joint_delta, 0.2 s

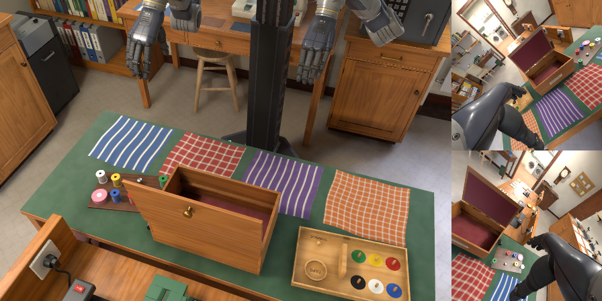R joints -9 49 -4 88 -4 -101 10, 582 -106 442, 0 -1 -100, 100 0 0, 96, tips 15 -12 123, 21 106 124, 4 106 125, -13 107 122, -28 104 102. L joints 77 48 -70 132 43 -98 29, 387 268 406, 0 -1 -100, -100 0 0, 96, tips 15 12 123, 21 -106 124, 4 -106 125, -13 -107 122, -28 -104 102. Torso joints 801. Base. Camera 1281 426 1040, -60 -28 -75, -41 91 -2

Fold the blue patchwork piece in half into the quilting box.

R504500503499503501497500 L492503499500497497507500 B531467500
